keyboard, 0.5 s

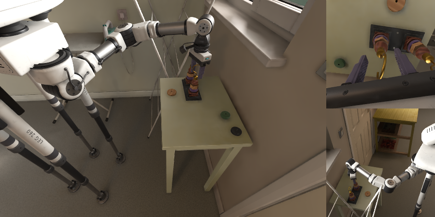R 163 424 648, 0 100 0, -39 0 92, 58. Base. Camera 580, -1 73 69, 100 2 0

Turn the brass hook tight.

> q58
